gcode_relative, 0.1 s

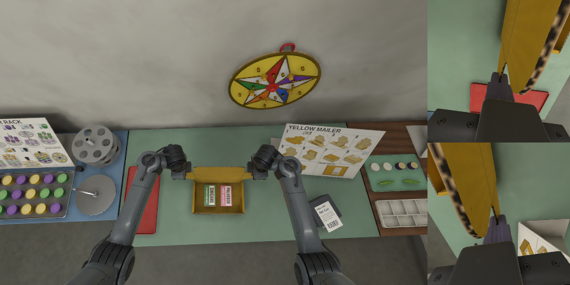R 415 -175 197, -3 0 -100, 100 2 -3, 2. L 415 133 197, -3 0 -100, -100 1 3, 2. Base. Head 0 69. Camera 216 0 1065, 36 0 -93, 0 -100 0

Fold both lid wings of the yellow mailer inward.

T1 G91 G1 X-4.2 Y0.5 Z0.0 A0.0 B-0.5 C-3.4 S0.0
T2 G91 G1 X-3.3 Y0.0 Z0.0 A0.0 B-0.5 C3.4 S0.0
